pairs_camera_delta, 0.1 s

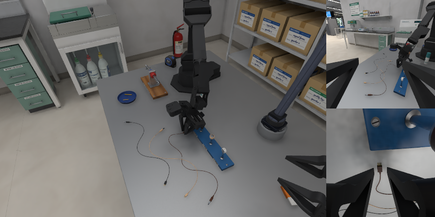R 88 94 795, -24 80 55, 38 60 -70, 20. L 266 134 407, -78 -31 55, 62 -51 59, 66. Camera 626, -6 -73 -68

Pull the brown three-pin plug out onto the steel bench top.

R: rotation rx=+0.1 ry=-0.1 rz=-0.2 | L: position x=+0 y=+0 z=+0 rotation rx=-0.1 ry=+0.0 rz=+0.0
